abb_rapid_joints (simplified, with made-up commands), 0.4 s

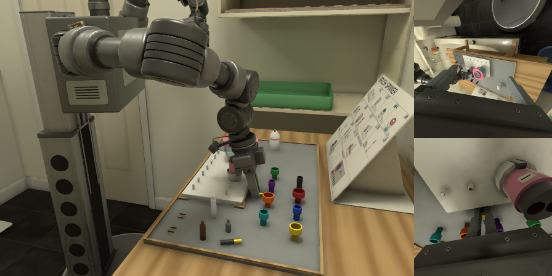R joints 95 47 -116 112 -65 -19 165, 518 -341 22, 26 -6 -97, 22 97 0, 9. L joints 161 -17 146 140 71 34 157, 340 136 331, -6 -60 -80, 51 67 -53, 110. Torso joints 689. Base. Camera 420 -1072 440, -3 94 -35, 100 3 -2
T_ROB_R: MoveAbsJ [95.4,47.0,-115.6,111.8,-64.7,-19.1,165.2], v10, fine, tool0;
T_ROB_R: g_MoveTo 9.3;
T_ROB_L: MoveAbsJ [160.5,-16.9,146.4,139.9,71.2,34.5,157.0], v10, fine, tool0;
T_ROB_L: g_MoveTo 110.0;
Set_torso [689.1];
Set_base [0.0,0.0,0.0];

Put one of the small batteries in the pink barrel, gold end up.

T_ROB_R: MoveAbsJ [99.4,49.3,-114.4,110.5,-64.9,-8.1,166.3], v60, fine, tool0;
T_ROB_R: g_MoveTo 6.5;
T_ROB_L: MoveAbsJ [160.6,-17.0,146.3,140.0,71.2,34.5,156.9], v10, fine, tool0;
Set_base [0.1,0.0,0.0];
